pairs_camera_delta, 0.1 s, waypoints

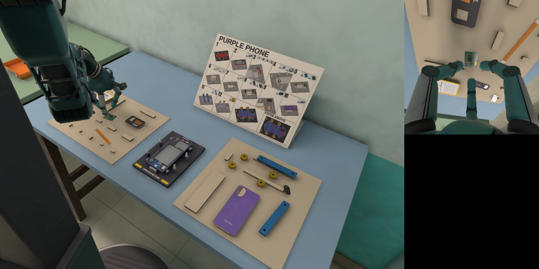R -361 -104 1062, -6 72 69, -77 41 -49, 38, tips 0 -27 153, 24 14 152, -23 14 152. Base. Camera 719, 6 -73 -68

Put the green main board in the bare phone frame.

position x=+2 y=+4 z=-4 rotation rx=+0.8 ry=-17.2 rz=-16.6 grip=-1 thumb thumb_x=+0 thumb_y=+0 thumb_z=+0 index index_x=+0 index_y=+0 index_z=+0 middle middle_x=+0 middle_y=+0 middle_z=+0 | base forward=+0 left=+0 turn_left=+0.0
